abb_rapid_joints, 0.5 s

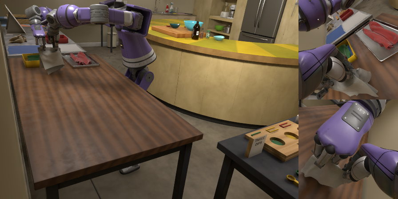R joints 95 17 -57 64 91 -83 -50, 567 0 1041, 0 0 -100, -1 100 0, 0, tips 15 37 125, 24 48 125, 6 49 125, -10 43 56. L joints 122 31 -105 91 123 -50 -42, 489 1 1042, 0 0 -100, -1 100 0, 0, tips 14 -38 125, 24 -52 125, 7 -53 125, -10 -43 56. Torso joints 470. Base. Camera 786 1555 1409, -50 -76 -41, -85 52 8
T_ROB_R: MoveAbsJ [94.8,16.7,-57.3,64.0,91.1,-82.8,-49.5], vmax, fine, tool0;
T_ROB_R: g_MoveTo 0.0;
T_ROB_R: Set_thumb [15.4,36.7,125.2];
T_ROB_R: Set_index [24.4,47.8,124.9];
T_ROB_R: Set_middle [5.5,48.8,125.0];
T_ROB_R: Set_ring [-9.9,42.9,55.7];
T_ROB_L: MoveAbsJ [121.5,31.4,-105.0,91.2,123.1,-50.4,-42.3], vmax, fine, tool0;
T_ROB_L: g_MoveTo 0.0;
T_ROB_L: Set_thumb [14.0,-38.4,124.6];
T_ROB_L: Set_index [24.2,-51.9,125.3];
T_ROB_L: Set_middle [7.0,-53.4,125.1];
T_ROB_L: Set_ring [-10.0,-42.9,55.5];
Set_torso [469.9];
Set_base [0.0,0.0,0.0];

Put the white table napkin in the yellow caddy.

T_ROB_R: MoveAbsJ [94.8,16.6,-57.3,63.9,91.0,-82.8,-49.5], vmax, fine, tool0;
T_ROB_R: Set_thumb [16.0,51.9,120.3];
T_ROB_R: Set_index [21.8,41.7,123.0];
T_ROB_R: Set_middle [5.6,44.9,123.0];
T_ROB_R: Set_ring [-9.8,42.0,56.3];
T_ROB_L: MoveAbsJ [121.5,31.5,-105.0,91.2,123.2,-50.4,-42.4], vmax, fine, tool0;
T_ROB_L: Set_thumb [16.5,-51.6,120.1];
T_ROB_L: Set_index [22.5,-46.2,123.3];
T_ROB_L: Set_middle [6.2,-48.1,122.6];
T_ROB_L: Set_ring [-10.0,-43.0,55.4];
Set_base [0.0,-45.0,0.0];
